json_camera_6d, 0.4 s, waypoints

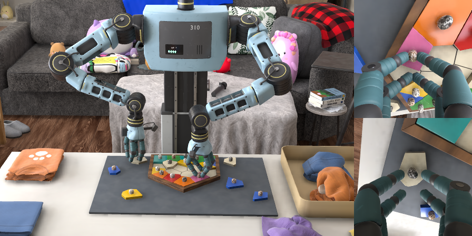R -167 148 2027, -7 93 36, 39 36 -85, 24, tips 19 -20 131, 19 20 131, -19 20 131, -19 -20 131. L 87 193 1906, 4 90 44, -93 -13 35, 9, tips 19 12 130, 19 -13 130, -19 -6 128, -19 5 128. Base. Camera 1755, 0 -92 -39
{"right": {"position": [-0.167, 0.148, 2.027], "rotation": [0.919, -0.083, 0.384, 0.388, 0.359, -0.849], "gripper": 0.024, "thumb": [0.019, -0.020, 0.131], "index": [0.019, 0.020, 0.131], "middle": [-0.019, 0.020, 0.131], "ring": [-0.019, -0.020, 0.131]}, "left": {"position": [0.087, 0.193, 1.906], "rotation": [-0.375, 0.424, -0.825, -0.926, -0.129, 0.354], "gripper": 0.009, "thumb": [0.019, 0.012, 0.130], "index": [0.019, -0.013, 0.130], "middle": [-0.019, -0.006, 0.128], "ring": [-0.019, 0.005, 0.128]}, "base": [0.000, 0.000, 0.000]}

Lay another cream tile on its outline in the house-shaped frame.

{"right": {"position": [-0.168, 0.149, 2.028], "rotation": [0.920, -0.083, 0.384, 0.387, 0.359, -0.849], "gripper": 0.010, "thumb": [0.019, -0.014, 0.130], "index": [0.019, 0.011, 0.131], "middle": [-0.019, 0.016, 0.131], "ring": [-0.019, -0.015, 0.131]}, "left": {"position": [0.087, 0.193, 1.906], "rotation": [-0.374, 0.423, -0.825, -0.926, -0.128, 0.354], "gripper": 0.000, "thumb": [0.019, 0.011, 0.131], "index": [0.019, -0.014, 0.130], "middle": [-0.019, -0.007, 0.128], "ring": [-0.019, 0.004, 0.128]}, "base": [0.000, 0.000, 0.000]}
